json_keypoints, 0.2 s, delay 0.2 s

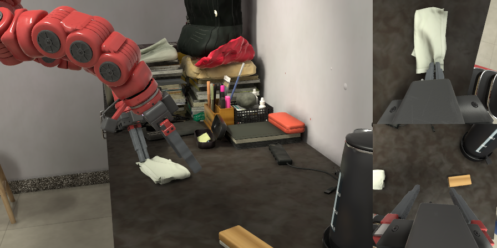R 557 -438 156, 50 7 -86, 14 -99 0, 79. L 502 -33 18, 19 -47 -86, -92 -38 0, 3. Camera 415 -1273 474, 16 95 -28, 98 -18 -5
{"right": {"points": [497.2, -446.7, 259.2, 550.0, -388.8, 155.6, 563.9, -487.2, 155.4]}, "left": {"points": [479.3, 22.7, 121.3, 491.6, -37.9, 17.7, 512.9, -29.0, 17.7]}}

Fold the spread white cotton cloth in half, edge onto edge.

{"right": {"points": [497.6, -446.7, 259.2, 550.3, -388.9, 155.6, 564.2, -487.3, 155.4]}, "left": {"points": [486.2, 2.3, 175.9, 499.9, -57.4, 72.2, 518.4, -49.7, 72.2]}}
